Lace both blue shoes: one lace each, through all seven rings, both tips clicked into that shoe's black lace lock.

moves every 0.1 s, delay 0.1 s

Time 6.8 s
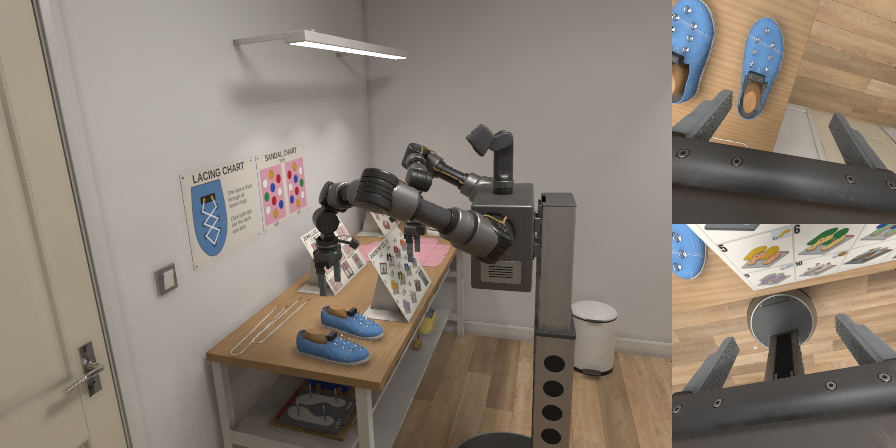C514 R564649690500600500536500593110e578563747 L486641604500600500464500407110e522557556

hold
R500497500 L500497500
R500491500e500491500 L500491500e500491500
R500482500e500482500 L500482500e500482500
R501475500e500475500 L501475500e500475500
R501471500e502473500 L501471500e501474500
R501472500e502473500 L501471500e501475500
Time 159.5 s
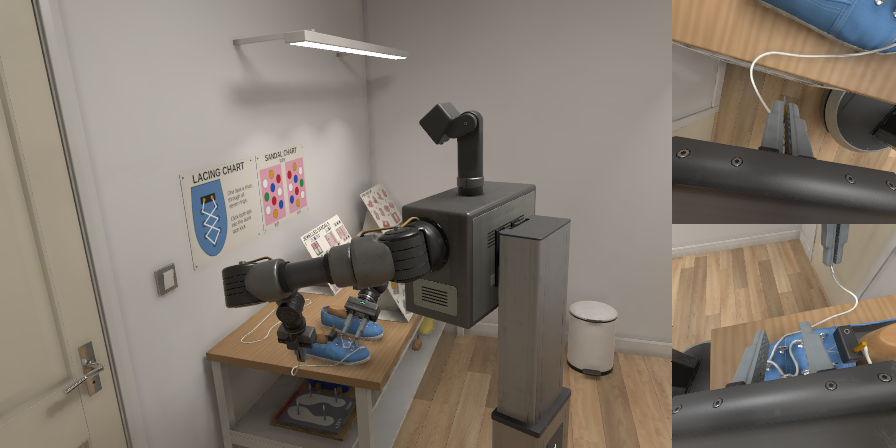C514 R497687608455557431412485545036e579609675 L462693589505595530593506464004e439600517

R494506468493499497500 L557489475517508492500
R494505473494499498500 L554488490521507491500
R496503478496499499500 L548488503520506492500
R498502488 L535493514513503495500
L520497519
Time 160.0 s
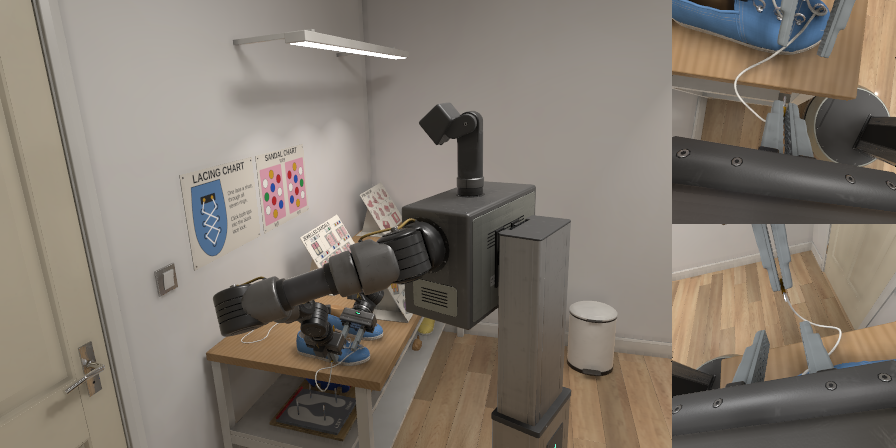C514 R495689594458551425411492545036e572615669 L487688581519583552589507456004e439607498

L509499515
L503500507
hold
hold
hold
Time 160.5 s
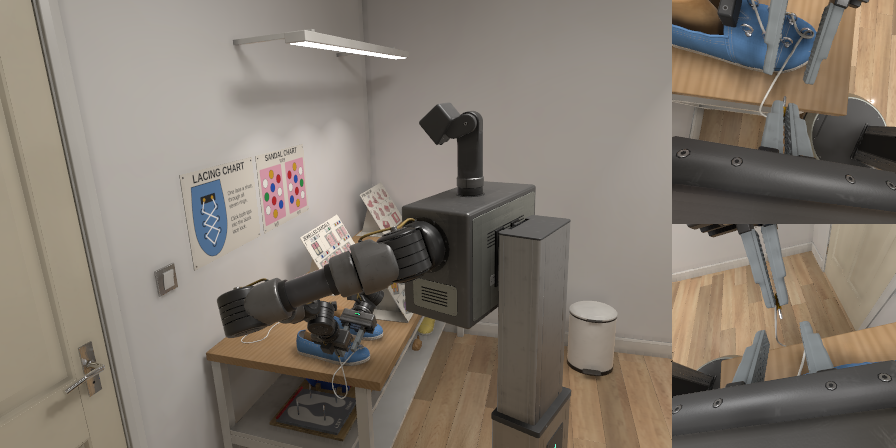C514 R495689594458551425411492545036e571616669 L491688586520582554589507456004e440610501

hold
hold
hold
hold
hold
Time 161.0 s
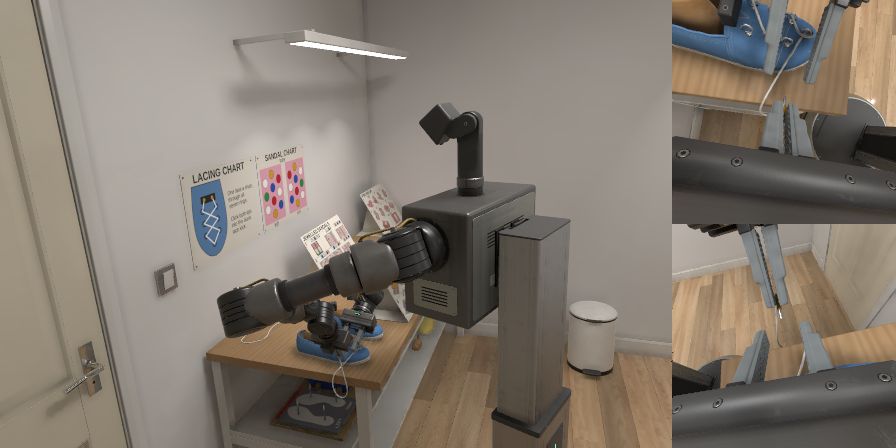C514 R495689594458551425411492545036e571616669 L491688586520582554589507456004e440610501

hold
hold
hold
hold
hold
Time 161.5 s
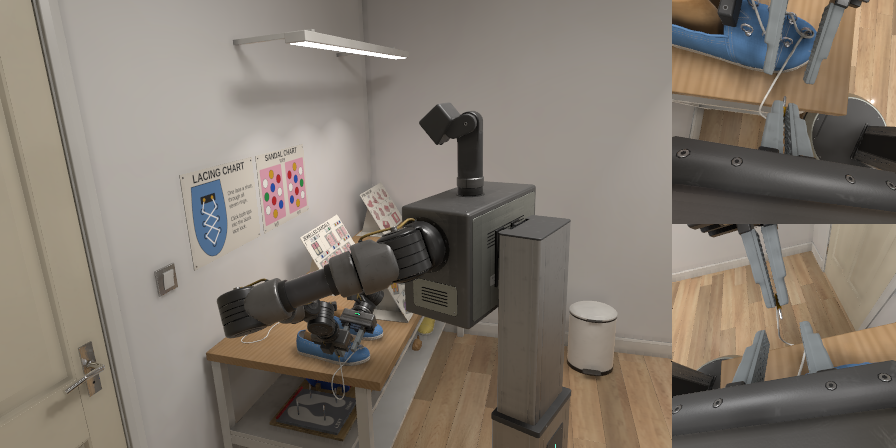C514 R495689594458551425411492545036e571616669 L491688586520582554589507456004e440610501

hold
L500500500
hold
hold
hold
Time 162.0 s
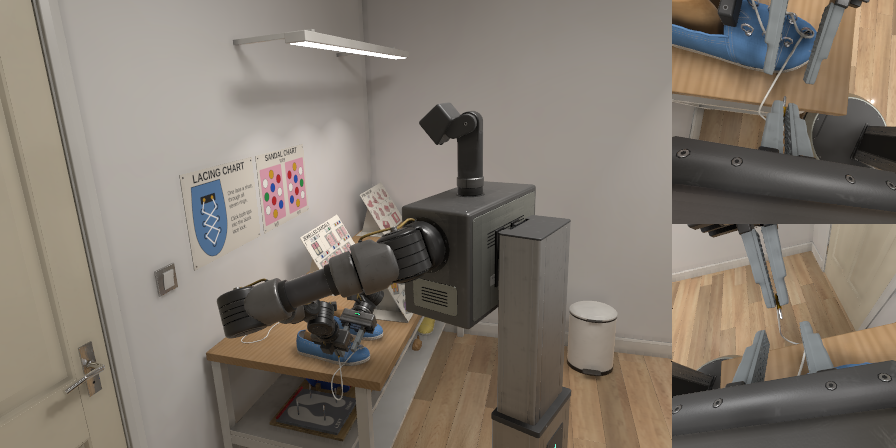C514 R495689594458551425411492545036e571616669 L490688586520582554589507456004e440610501

hold
hold
hold
hold
hold
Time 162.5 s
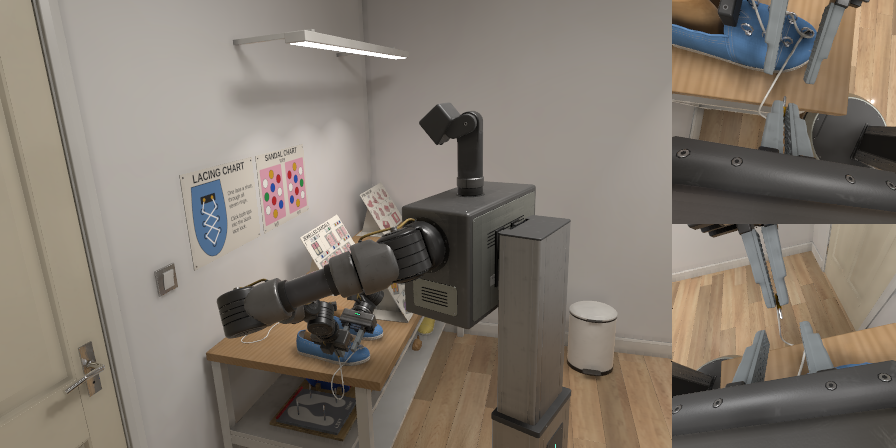C514 R495689594458551425411492545036e571616669 L490688586520582554589507456004e440610501

hold
hold
hold
R499500496500500499480 L500500500500501500500
R497500493 L500499499
R496500491 L500499499501501499500
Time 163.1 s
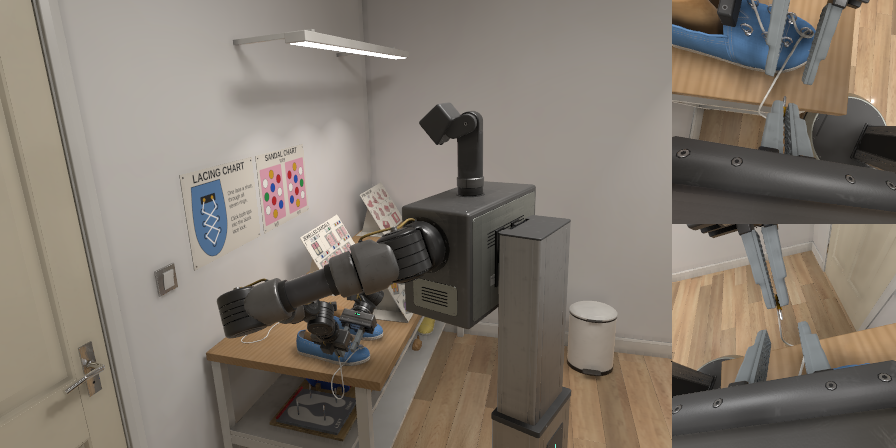C514 R494689594458552425411493545025e571616668 L491688586520582554589507455004e440610501

R496500491 L500499499
R496501491
R496503492 L500499500
R496505493
R496505493
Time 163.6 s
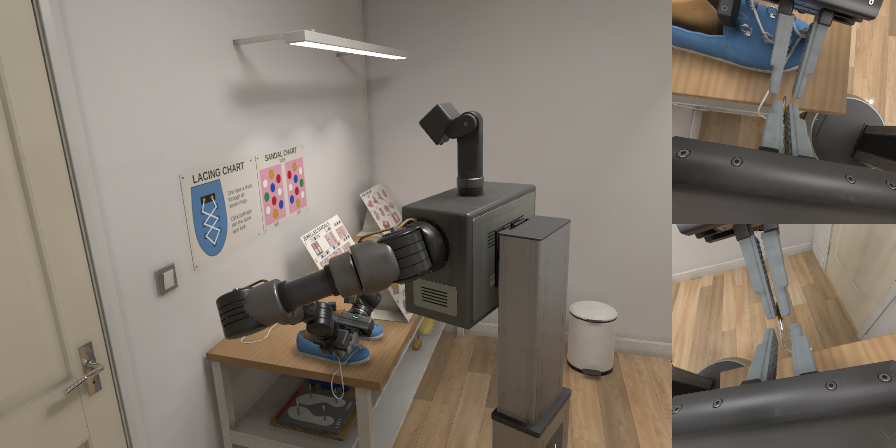C514 R492690589458552425411493545016e569617666 L490688586521581554589507455004e440610500

R497503495
R499501498500500500484
hold
hold
R500500500
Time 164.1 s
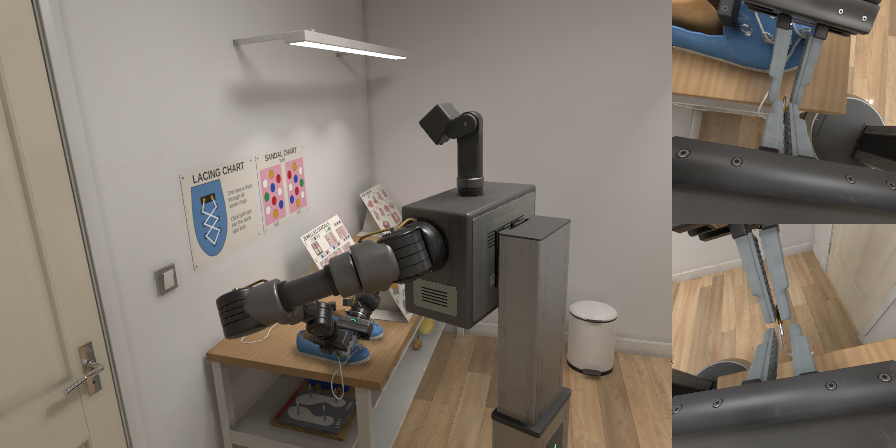C514 R491691588458552425411493545008e567619664 L490688586521581554589507455004e440610500

hold
hold
hold
R500500500
hold
hold
L500500500500500500510
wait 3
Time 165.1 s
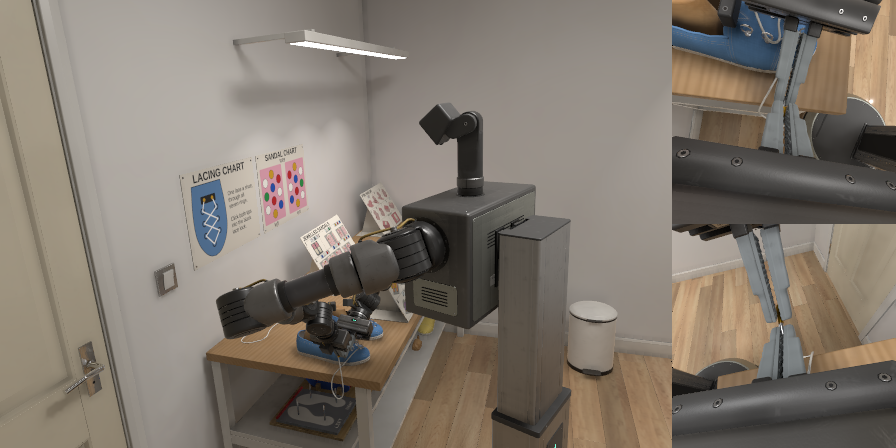C514 R491691588459552425411493545002e567619664 L490688586521581554589507455005e440610500

hold
hold
L500501499498500501500
L499502498495500502500
L498503496492499504500
L497504494488499506500
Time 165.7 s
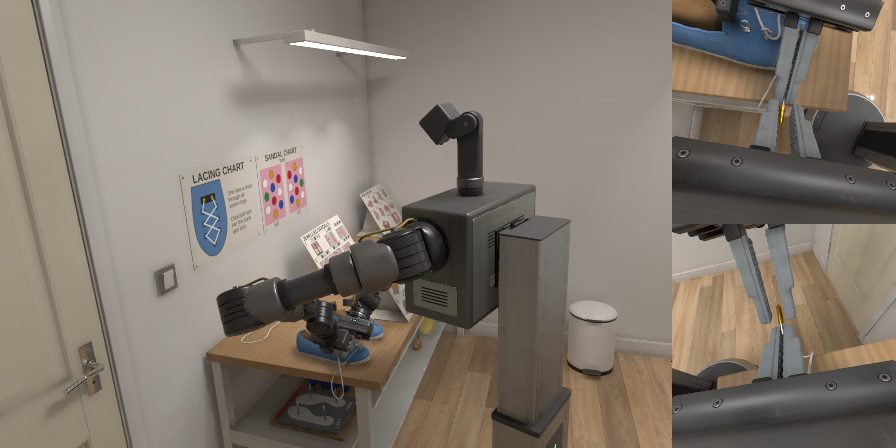C514 R491691588458552425411493545002e567619664 L490688585520584551589507454014e440609501

L497505493487499507500
L497503494489499506500
L497502496492499504500
hold
L499500499499500501486
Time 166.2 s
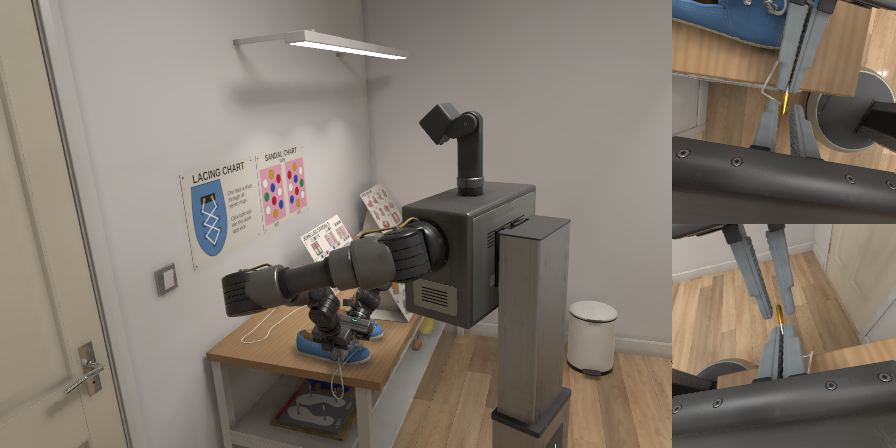C514 R491692588458552425411493545002e567619664 L489690583511592537589507455014e440604514

L500500499500500500500
hold
hold
hold
hold
hold
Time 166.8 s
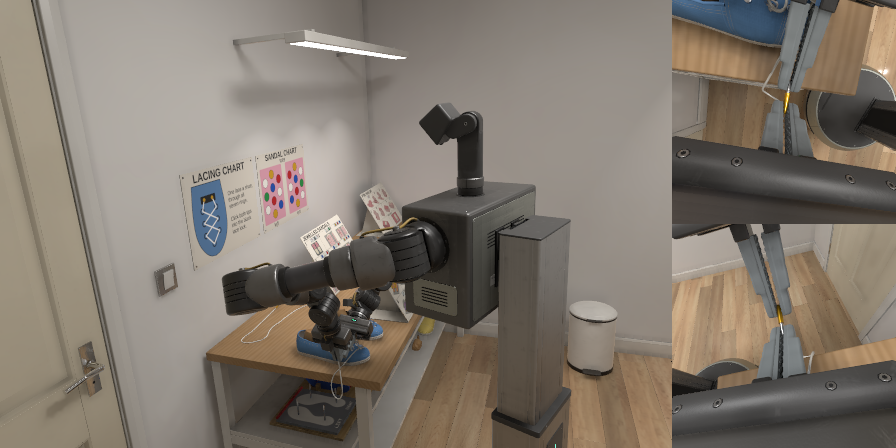C514 R491691588459552425411493545002e567619664 L488690582511592536589507455004e440604515

hold
hold
hold
R500500500500500500515
hold
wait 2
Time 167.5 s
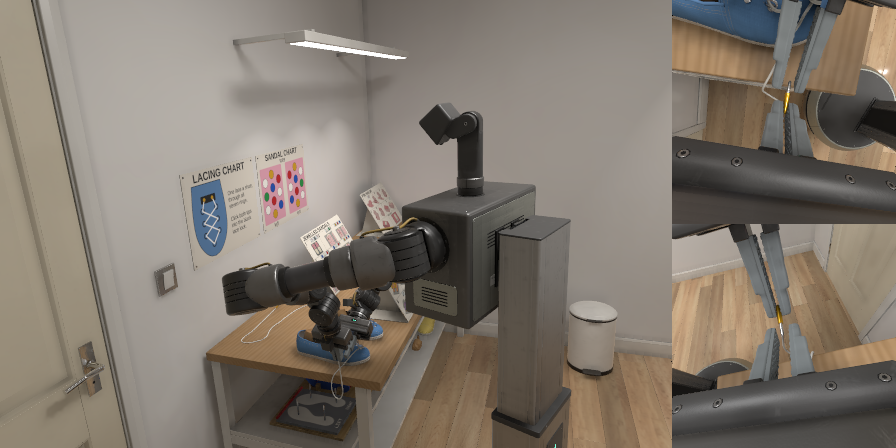C514 R491691588459552425411493545017e567619664 L489690582511592536589507455004e440604515

R504499507501501500500 L501502504503500500500
R509497519505501499500 L504506512508500500500
R513497529513502496500e504470516 L506510519512501500500e504521488
R513499531525503493500 L507512523515501500500e506527484
R513502530534504490519 L507512524516501499500
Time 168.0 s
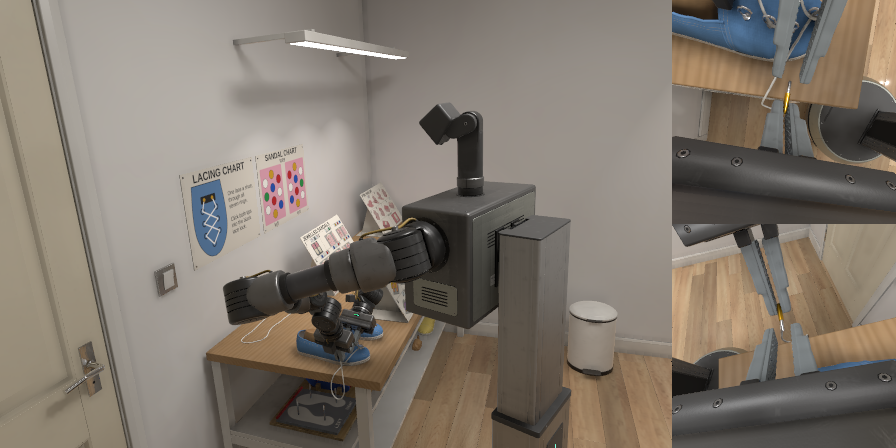C514 R495691595459561432411491546017e569614668 L490692587512588546589511455005e440608513

R511502527538504489500 L506512523517501499500
R510502525538505489500 L505510522516501500500
R510501526539505489500e451454461 L505509520515501500500
R509500525535504490500e452461453 L505507517513500500500
R507498521529503491500e459471454 L504506514510500500500
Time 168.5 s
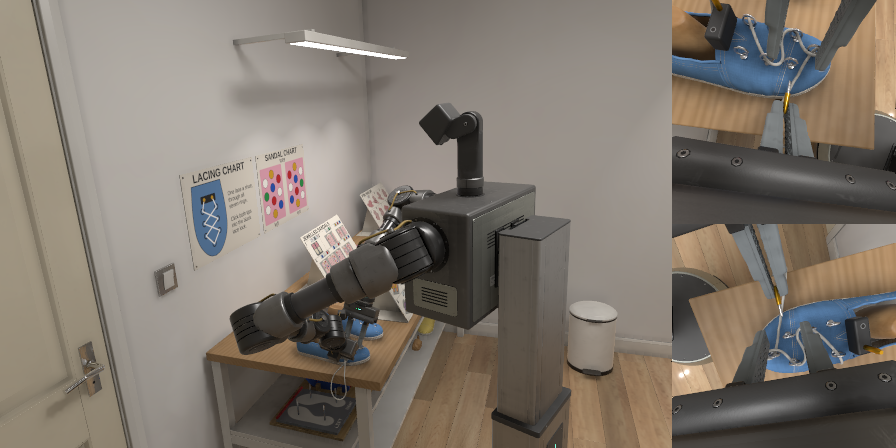C514 R500692609470594484412479543036e554591662 L493698598514574566588521457005e445622506

R505499514520503494500e473486466 L503504510507500500500
L502503506504500500500
R501500503504501499500
hold
R501500500
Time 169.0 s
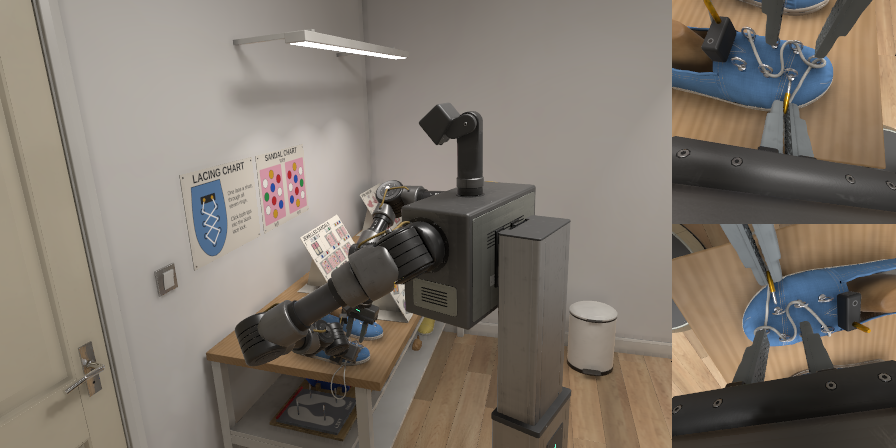C514 R502691614476597507412476541036e543583649 L494700601514568572588524460005e448628504

hold
hold
hold
hold
hold
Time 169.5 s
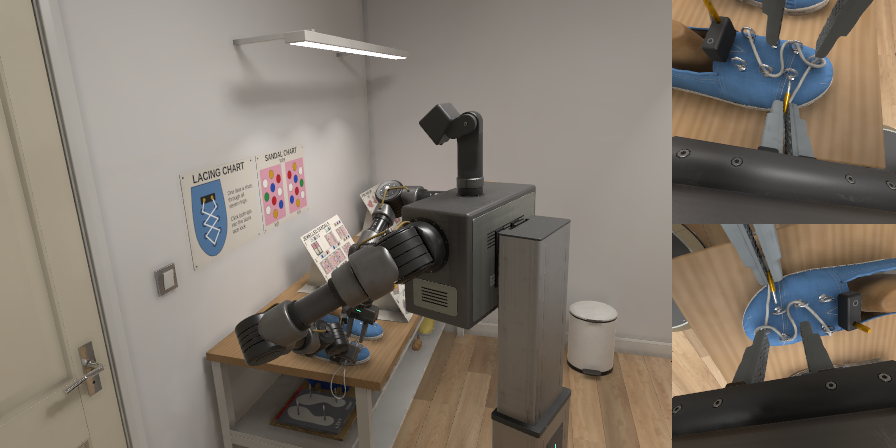C514 R502691614477597507412476541036e542583649 L494700601514568572588524460005e448628504

R500500500500500500473 L500501502502500500500
L500503504503500501500
L501503505
L502501504
R500501500 L502499505
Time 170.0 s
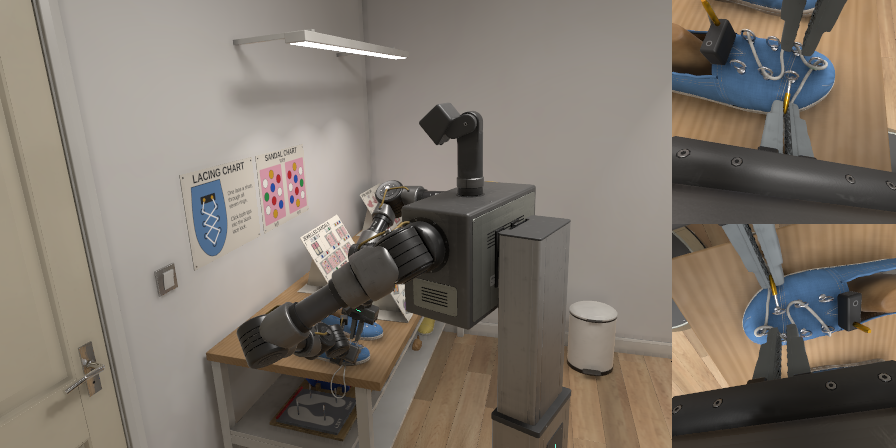C514 R502691614477597507412476541008e542583649 L495700603514566573588526460005e449630504

R500502500499499500500 L503498505499500500500
R500503499499499501500 L503497507498500501500
R499504499498499502500 L504497507497500501500
R499506499498500502500 L504498507
R498508499498500502500 L503498505498500501500
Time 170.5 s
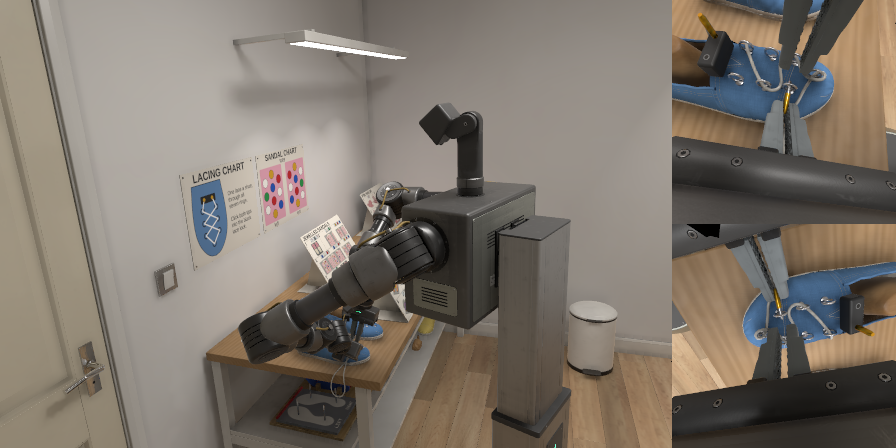C514 R502693613475597505412475540008e543584649 L496699606513568572588526460005e449629507

R498509499498499502500 L502499504
R497510499e505514506 L502499503499500501500
R498508500e505515505
R499506500e505514505
hold
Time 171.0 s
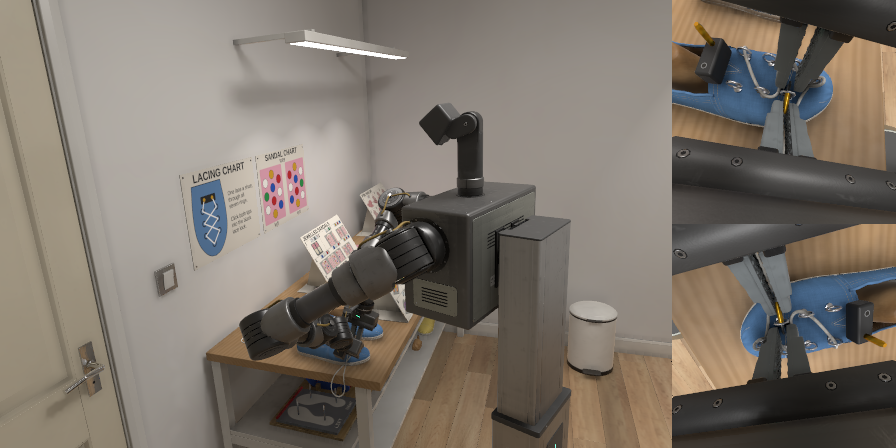C514 R500697613473596503412474540008e545590652 L497699607512570571587526459005e449629511

R500501500500500500492
hold
L500500501
hold
hold
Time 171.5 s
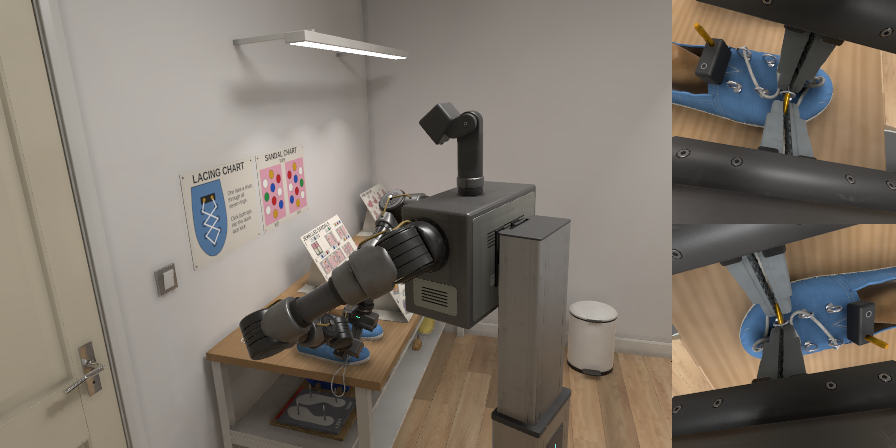C514 R500697613473596503412474540002e546592652 L497699607512570571587526459005e449629511

hold
hold
hold
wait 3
L500500501500500500510
L500500501500500500505
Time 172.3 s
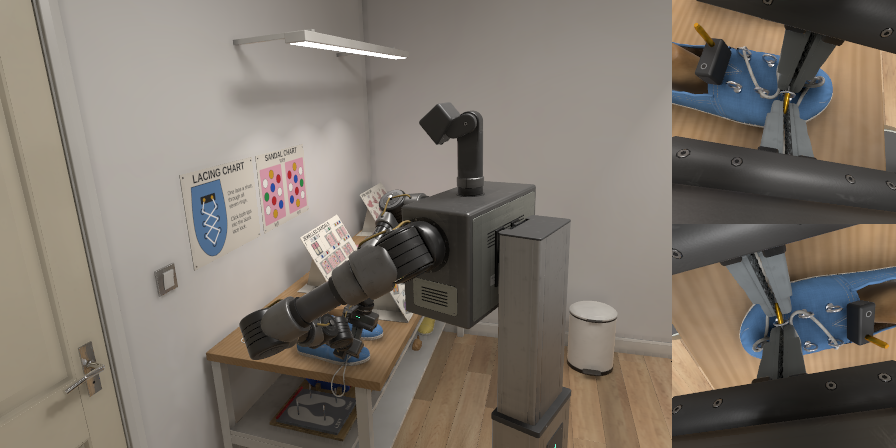C514 R500697613473596503412474540002e546592652 L497699607512570570587526459005e449629511

hold
hold
L500500500501500499500
R500500501501501500500 L500497497505501497500
R501500502504502499500 L499493494510503495500
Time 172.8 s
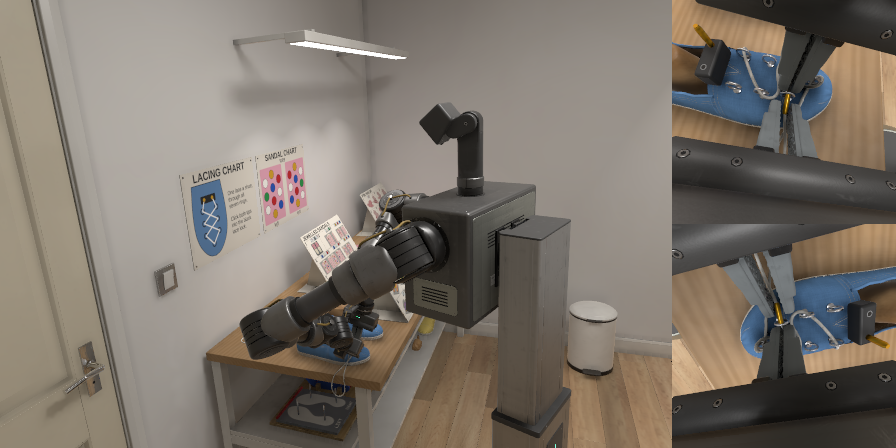C514 R501697613473596503412474540002e545592652 L497699607512570571587526459010e449629511

R503498504509504496500 L498489489515505494500
R504496505514506493500e480499470 L498485487518505493503
R505494507516507492500e481504469 L498486488514504494500
R506493507515506493500e486507475 L499489494508502496500
R506493507509504496500e493503487 L501493502502500499500
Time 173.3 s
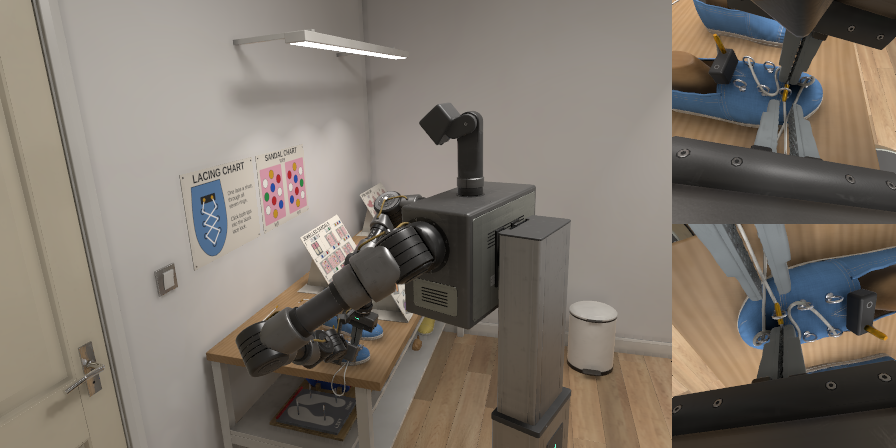C514 R502696615481596520413475542002e539592643 L496694602523552582587526459012e449631496

R506495507e498500496 L504497506498499501500
R505496506e502498504 L505498508495499503500
R504496505 L504498509493499503500
R504496505 L504497510491499504500
R504496506 L506496512490498504500
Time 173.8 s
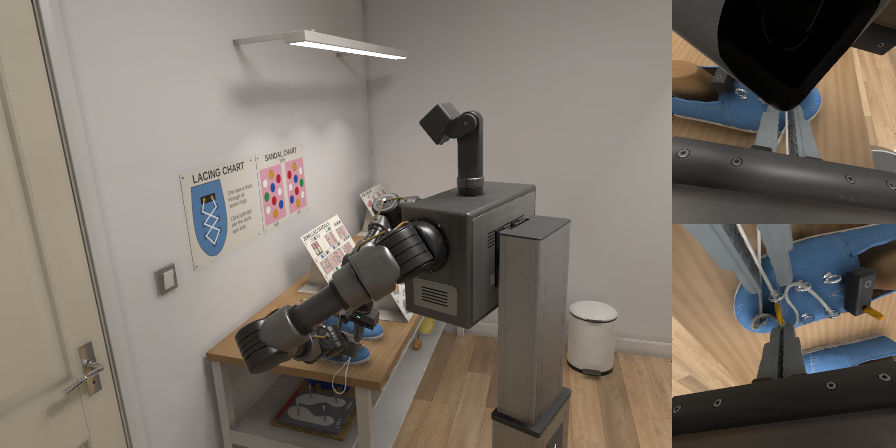C514 R505694618486595528414474544002e538592641 L497692604522555581587526459012e449630499

R504497507493498503500 L506496514489498505500
R502497507485495507500 L508496515488498506500
R501498507478494510500 L509497517487498507500
R500498506477494511500 L509499518487497506500e502479556
R500499504484496508500 L505504515490498504500e504486543
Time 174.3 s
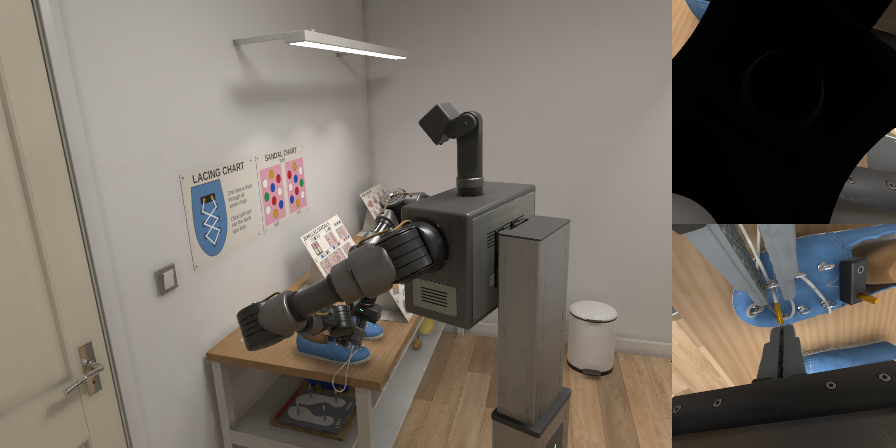C514 R505692620478597512413475543002e549592656 L500690611514570570586526457012e447624516

R499498501493497505500 L501508509e505497522
L500508502e504504506
R499499497500500500500 Le502503502
hold
L500500501500500501500
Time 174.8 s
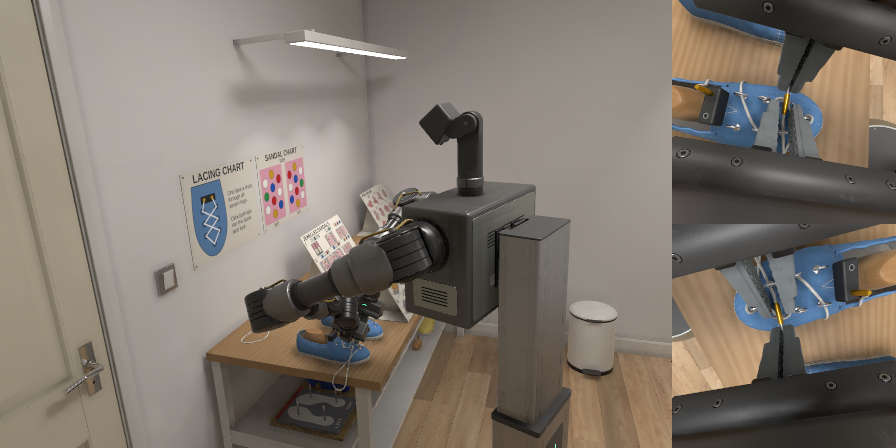C514 R505692621470595497413474543002e559594666 L502692615510576564586525456012e449621528

hold
hold
R499500499 L500500499
L500500499500500500487
hold
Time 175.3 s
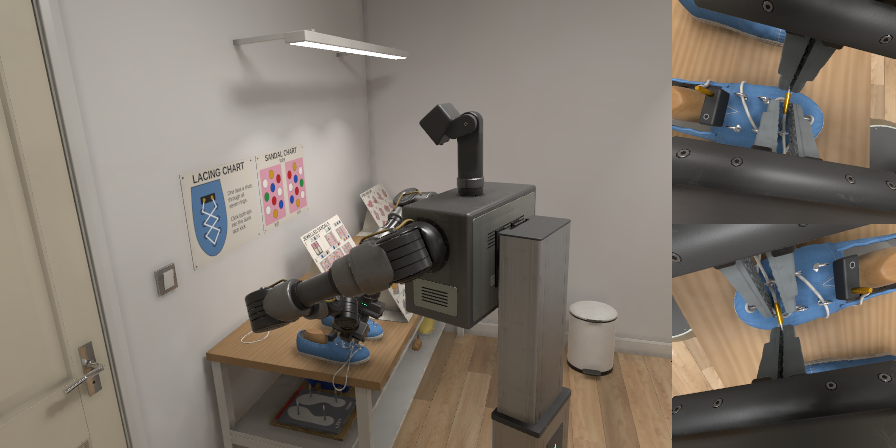C514 R506692622470595497414474543002e559594666 L502693615509576564586526456012e449621528

hold
hold
hold
hold
hold
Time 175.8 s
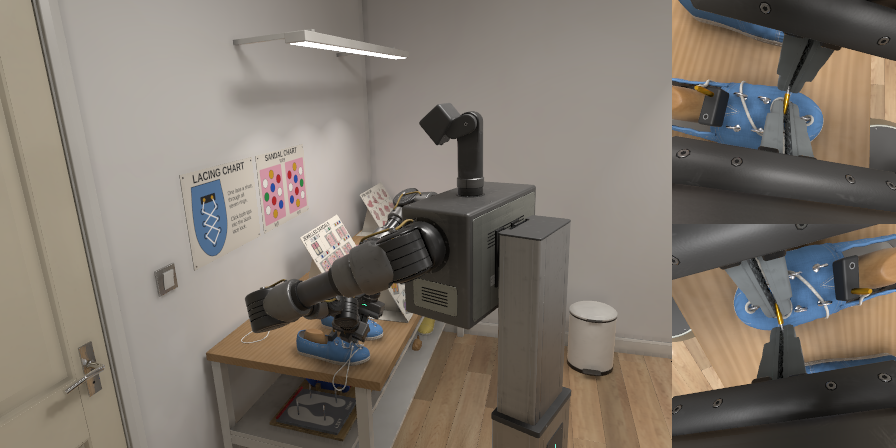C514 R506692622470595497414474543002e559594666 L502693615509576564586526456005e449621528

hold
R501500500500500500515
hold
hold
R500500500
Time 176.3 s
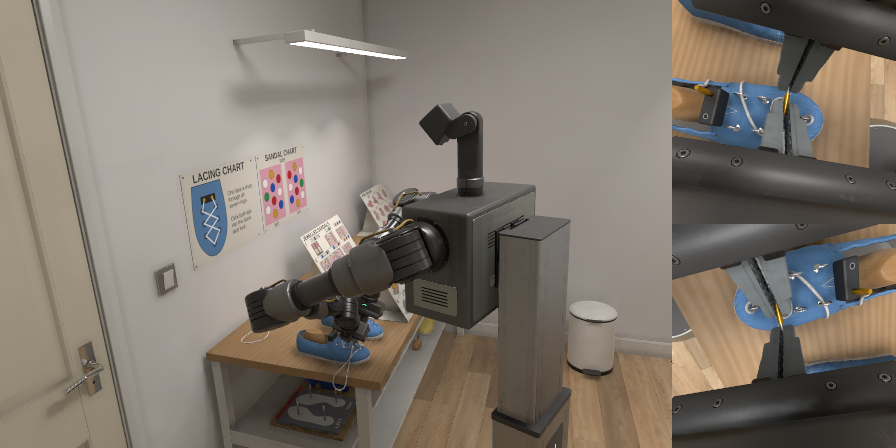C514 R506692621470595497414474543007e559594666 L502693615509576564586526456005e449621528

R500500501 L500500500499499500500
R502498507498499501500 L499499499493494501500
R505495513496499502500 L497497499487488502500
R506495517493498503500 L496495500482483504500
R504497518490497504519 L496495500479482505500
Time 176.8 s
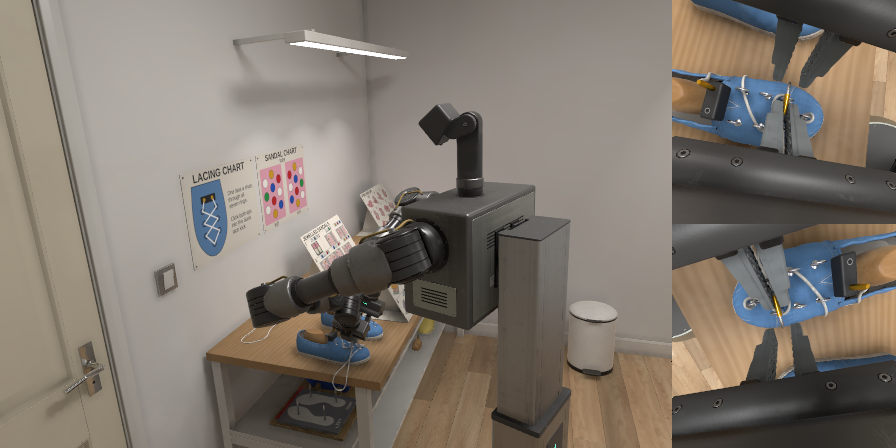C514 R506691623470595496413474543017e562594669 L501692615506579560588524459005e450619534

R499502517486495506500e537508523 L495495499478481505500
R495504516484494507500 L494496497479481505500e533468562
R494505514483494508500 L494497496479481505500e536463559
R494504512485495507500 L495499495479481506500e538463554
R496504511487496506500 L496500496481483505500e537471544
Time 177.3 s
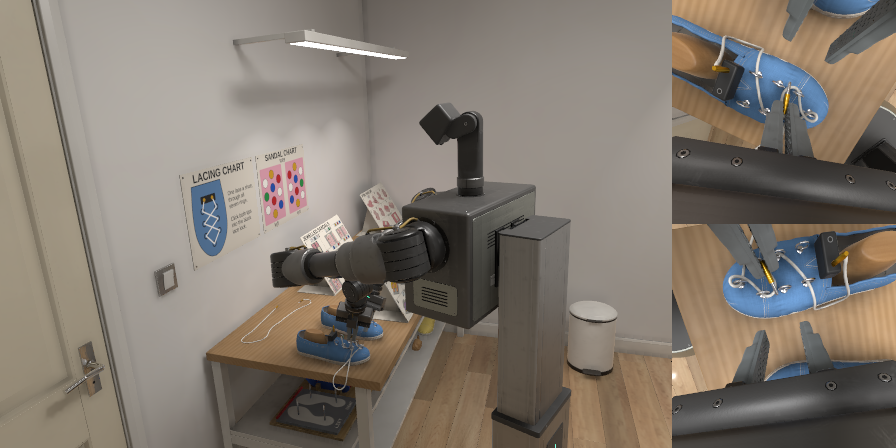C514 R506692631462588472413476542036e578598678 L499691614485595527596521481005e463605562

R496503509489496505500 L497500497484486504500e532479533
R498502506493498504500 L498499498490491502500
hold
hold
hold
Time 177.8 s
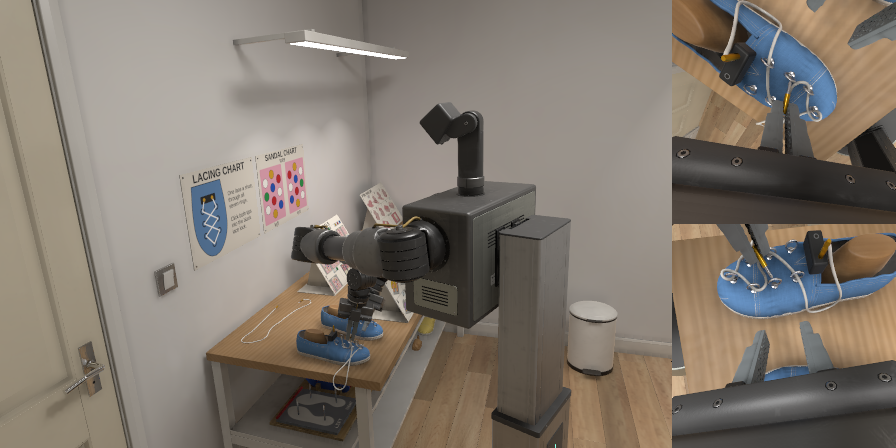C514 R505693635457580457412475542036e585603680 L498691613477597502597524496005e475596575

hold
hold
L500500500
R500500500500500500473 L498501499500504500500e500496501
R499500499 L496503498499511501500e499489501
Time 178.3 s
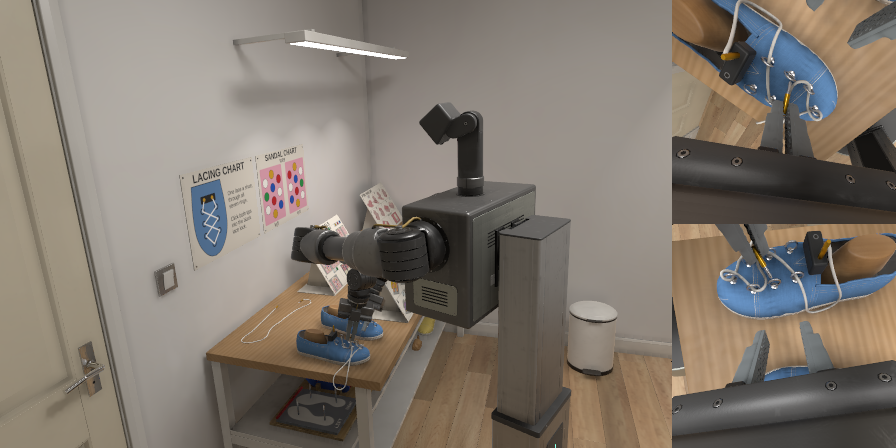C514 R505693635457580457413475542036e585603680 L498691613477597502597523496005e475596575

L495504499499513500500e500489502
L497503501
R500500498 L498503504501505500500
R499501497 L498503505502507500500
R497502493 L498505506504511500500
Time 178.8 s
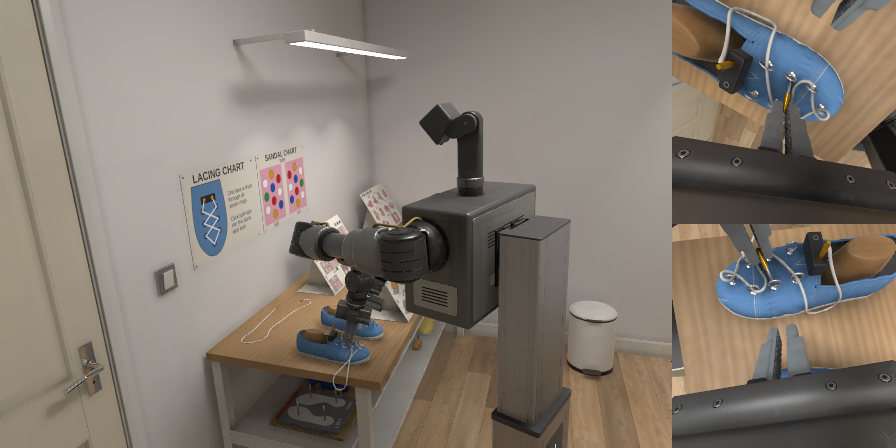C514 R504693635457580457413475542008e585603680 L496692613477597504595524482005e475593575

R494503489 L498505507507514499500
R492503484 L498505508509515497500e480507482
R490505480499500499500 L498505507511515496500e476509477
R489506480 L499505505510512496500e477509477
R490508483 L500503504508509497500
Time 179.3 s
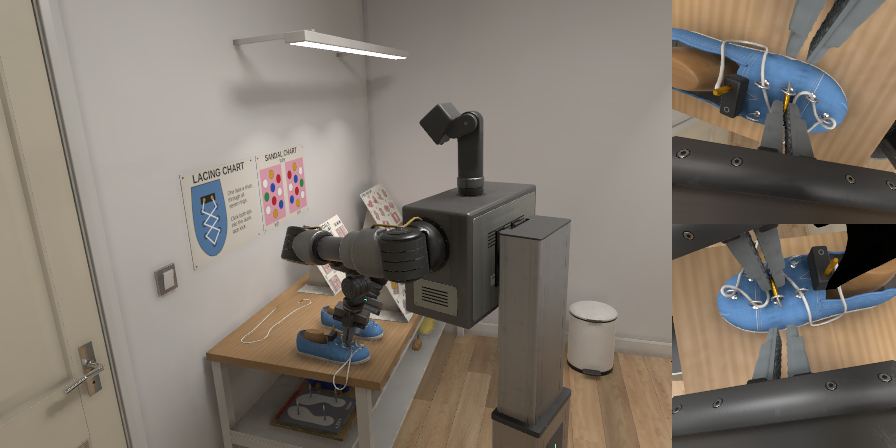C514 R501695629457580457412476542008e581605678 L495695617482596520590524464005e468595570

R493507489 L500501503505505498500
R497506494
R499504498
hold
R500500500500500500492
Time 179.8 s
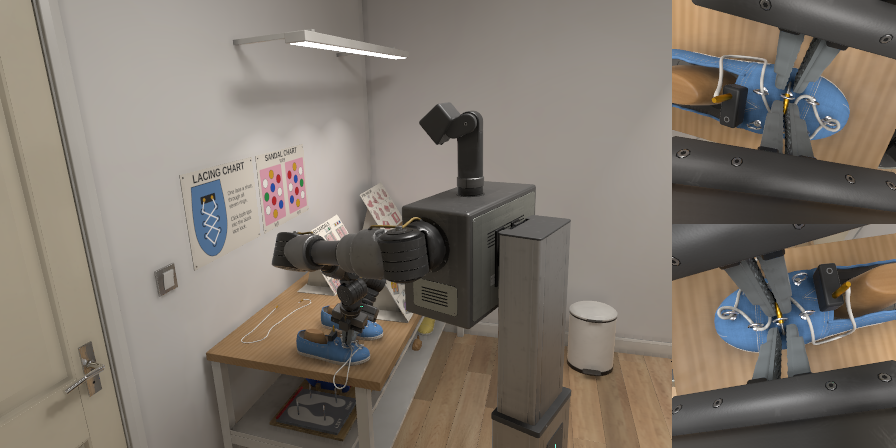C514 R498698624458580457412476542008e577608674 L495695618487595529587525458005e463597565

hold
hold
R500500500
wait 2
L500500500500500500510
L500500500500500500505
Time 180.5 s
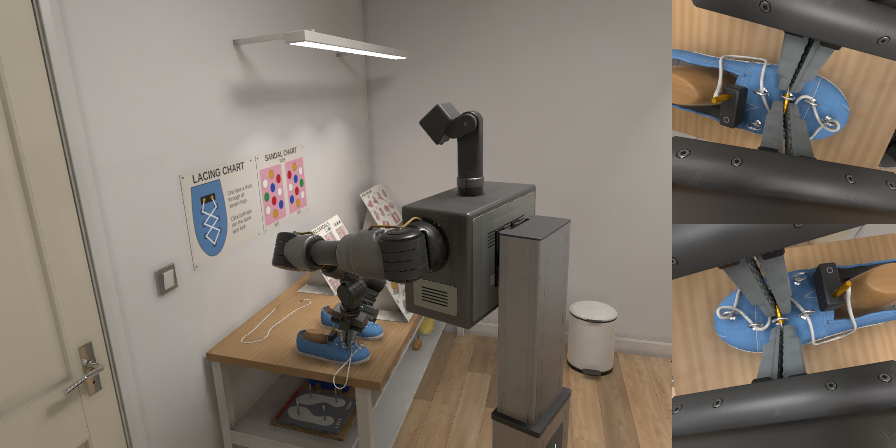C514 R498698624458580457412476542002e576608674 L495695618487595529587525458005e463597565

hold
hold
L500500500
hold
R500500500501500500500 L501498499501500499500
R500501501502501500500 L501494498504501498500
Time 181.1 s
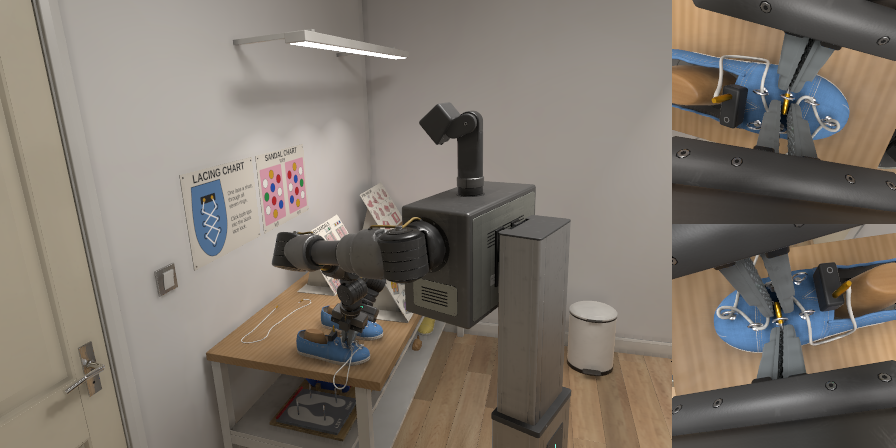C514 R498698624458580457412476542002e576608674 L495695618487595529587525458009e463597565

R501501503503501499500 L501490497507502497500
R503501505506502497500 L501486495509503496500
R504501508508503496500 L502486496508502496503
R504500509508503496500 L502488500506502497500
R504500509506502497500 L502493505
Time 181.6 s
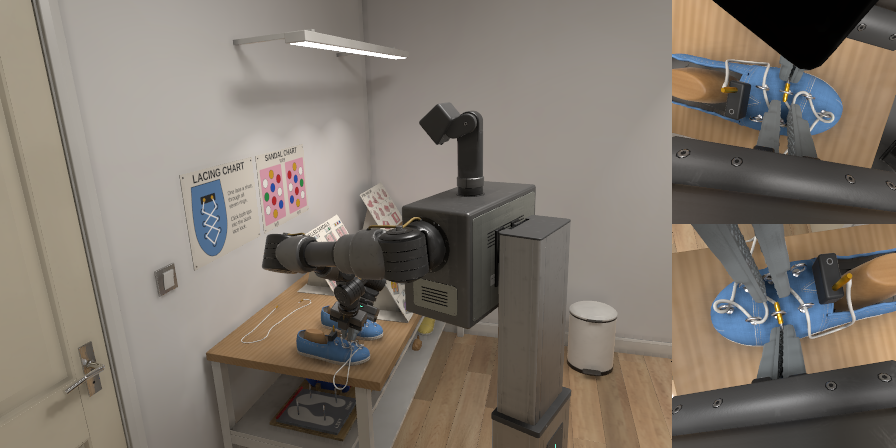C514 R499698626459584464413476542002e575607674 L496691616492592539588525458012e457595558

R503500508 L502497508
R501500507 L502500510501501499500
R499500506 L502501509
R498499505 L502501508
R499499503 L502500508501500500500
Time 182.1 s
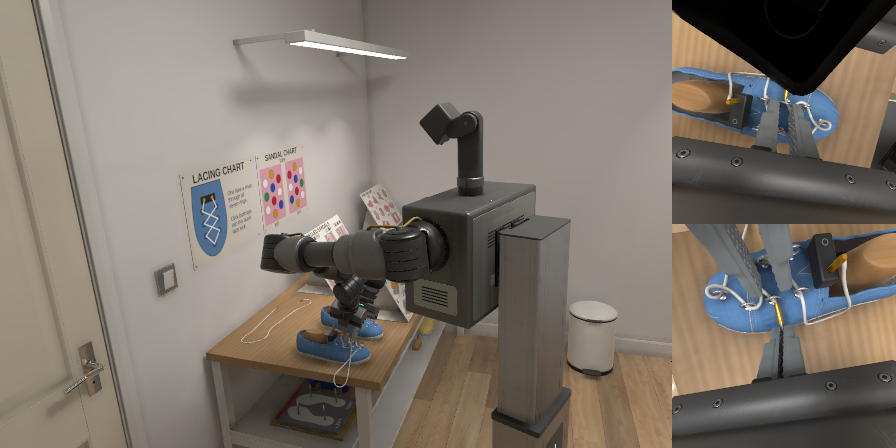C514 R500698630461587469413476543002e575605675 L497689620495591542587524458012e456595557

R501499505 L502500509
R503500507 L503501509501501500500
R503499507 L503502509
R503496504501500500500 L502504508501501499500
R502493502 L501507507
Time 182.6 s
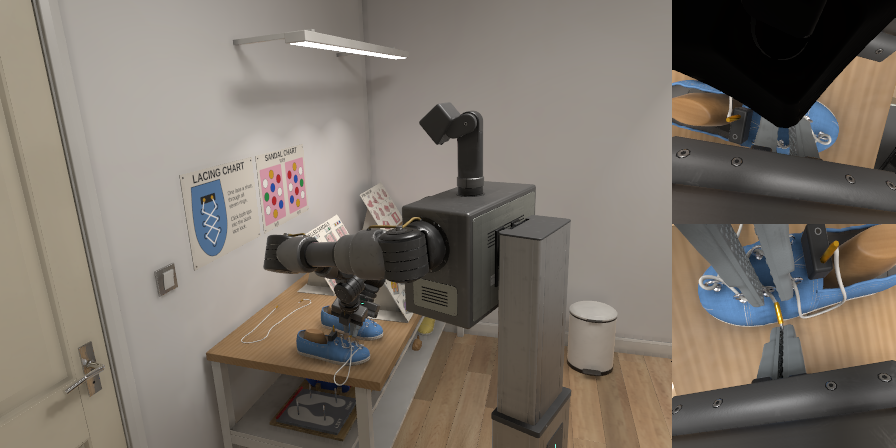C514 R500698632461587469413476543002e576604675 L498689624495590543587525457012e458596559

R502491501502501499500 L500511506
R502492501 L500511504
hold
L500502500500500500487
L500500500
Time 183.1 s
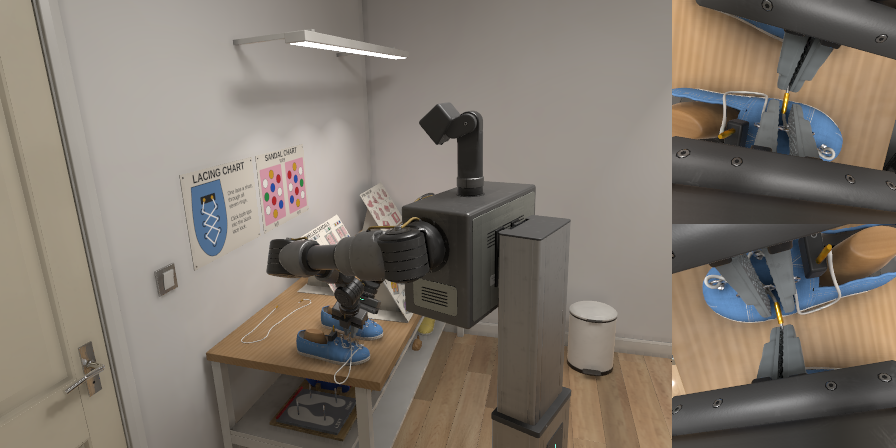C514 R501695633461588471413476543002e577601676 L498694627497590543587524457012e460600560

hold
hold
hold
hold
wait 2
R500499500500500500515
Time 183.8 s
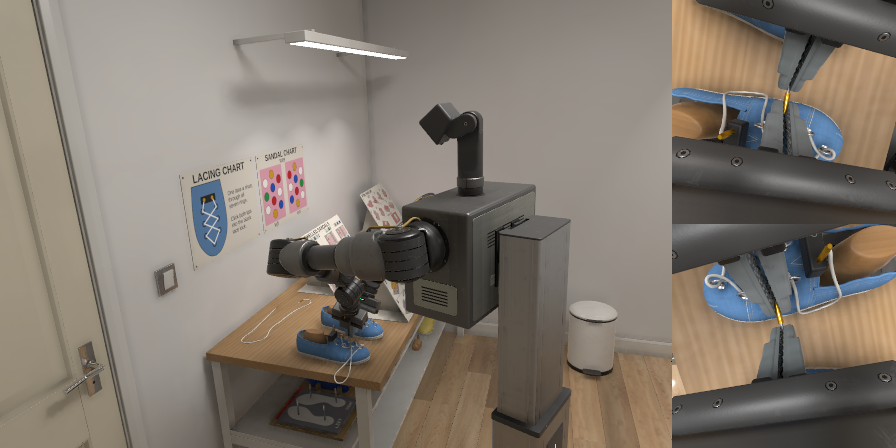C514 R501695633461588471413476543002e577601676 L498694627496590543587524457005e460600560

hold
hold
hold
R501497505499499500500 L500495499
R502491513498498499500 L499487497
